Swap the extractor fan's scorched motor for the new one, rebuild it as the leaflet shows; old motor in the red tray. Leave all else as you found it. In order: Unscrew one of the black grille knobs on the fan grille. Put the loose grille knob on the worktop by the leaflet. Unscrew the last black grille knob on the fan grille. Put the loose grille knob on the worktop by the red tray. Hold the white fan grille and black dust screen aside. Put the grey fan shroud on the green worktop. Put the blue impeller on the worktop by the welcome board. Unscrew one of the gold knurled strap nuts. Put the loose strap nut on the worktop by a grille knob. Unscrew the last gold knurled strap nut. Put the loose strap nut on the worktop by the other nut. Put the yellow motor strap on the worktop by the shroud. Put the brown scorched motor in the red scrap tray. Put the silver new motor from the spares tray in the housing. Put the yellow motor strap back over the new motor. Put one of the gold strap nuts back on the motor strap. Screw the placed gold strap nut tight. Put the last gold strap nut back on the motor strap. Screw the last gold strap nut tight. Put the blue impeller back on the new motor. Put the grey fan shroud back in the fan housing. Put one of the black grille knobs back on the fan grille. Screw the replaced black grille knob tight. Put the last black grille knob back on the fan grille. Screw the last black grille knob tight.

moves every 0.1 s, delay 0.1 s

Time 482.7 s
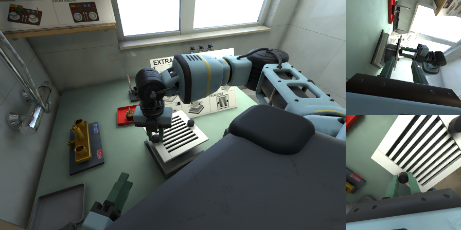C543 R486609336500600500599500483025e562551349 L469609300526500597500400500045e449629172 E461543

R499500500500555500500
R499500500500554500500
R499500500500554500500
R499500500500555500500e500500500
R499500500500554500500
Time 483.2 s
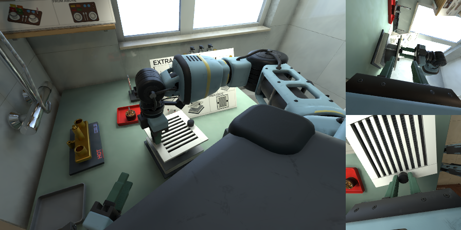C543 R486609336500600500538500408025e562552349 L469609300526500597500400500045e449629172 E461543

R499500500500554500500
R499500500500554500500
R499500500500554500500e500500500
R499499500500555500500
R499499500500555500500
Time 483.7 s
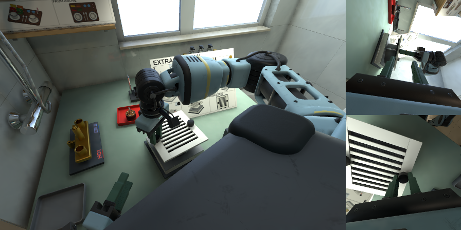C543 R486609336500600500442500418025e562552349 L469609300526500597500400500045e449629172 E461543

R499499501500554500500
R499499501500553500500e500500500
R499499501500554500500
R499499501500555500500
R499499501500555500500
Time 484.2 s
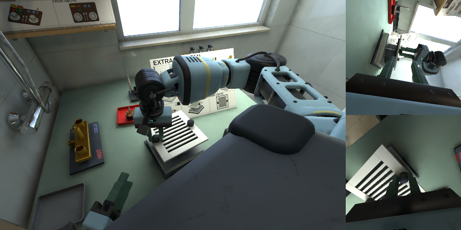C543 R486609336500600500400500505025e561553349 L469609300526500597500400500045e449629172 E461543

R500499501500542500500e500499500
R500499501500521500500
hold
hold
R500499501500500500514
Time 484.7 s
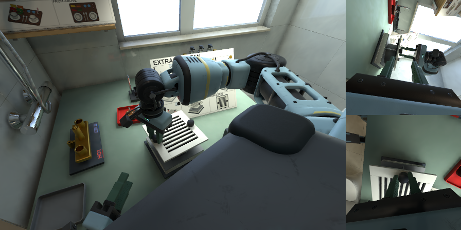C543 R486609336500600500420500560025e562554349 L469609300526500597500400500045e449629172 E461543

hold
hold
hold
R500500499500496500500
R500500499500477500500
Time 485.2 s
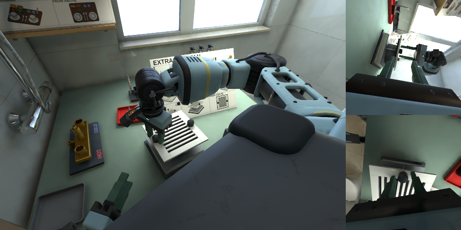C543 R485609336500600500420500560039e562554349 L469609300526500597500400500045e449629172 E461543

R500500500500457500500
R500500500500448500500
R500500500500446500500
R500500500500446500500e500496500
R500500500500446501500
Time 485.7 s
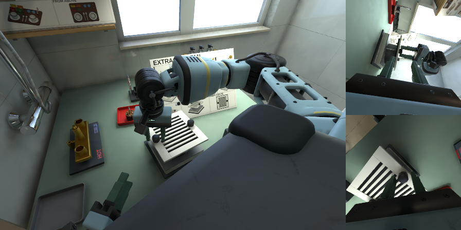C543 R486609336500600500400500491039e561554349 L469609300526500597500400500045e449629172 E461543

R500500500500446501500
R500501500500446500500
R500500500500446500500e499497501
R500500500500446500500
R500500500500446500500
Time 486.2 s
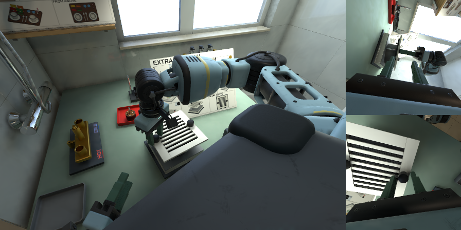C543 R485609336500600500454500411039e561552349 L469609300526500597500400500045e449629172 E461543

R500499500500446501500
R500500500500446500500e500496500
R500500500500446500500
R499499500500446500500
R500501500500446500500
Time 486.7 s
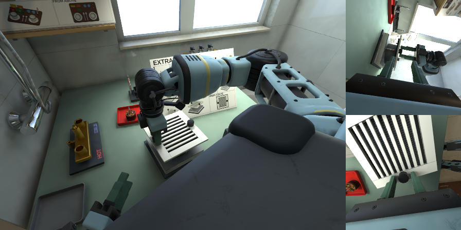C543 R485609336500600500550500414039e561551349 L469609300526500597500400500045e449629172 E461543

R500500500500445500500
R500500500500446500500e501497500
R500500500500446500500
R500500500500446500500
R500500500500446500500
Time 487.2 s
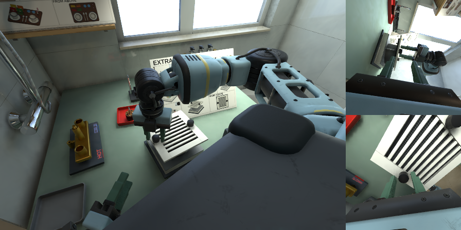C543 R485609336500600500600500496039e561551349 L469609300526500597500400500045e448629173 E461543

R500500500500446500500
R500500500500446500500e500496501
R500500500500446500500
R500500500500446500500
R500499500500450500500
